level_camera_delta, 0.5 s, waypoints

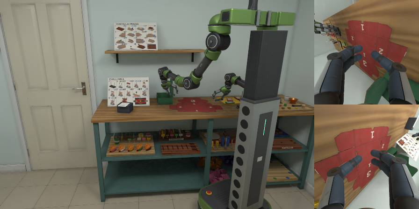R 531 541 1913, -70 69 15, -71 -70 -9, 20, tips 0 -19 145, 12 18 146, -12 18 146. L 164 491 1929, 71 70 9, -70 70 15, 19, tips 0 19 145, 12 -17 147, -12 -18 147. Base. Camera 1542, 0 30 95, 100 1 0

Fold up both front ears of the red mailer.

R499500499500500500501t500500500i500500500m500500500 L499500499500500500501t500500501i500500500m500500500 B500486504
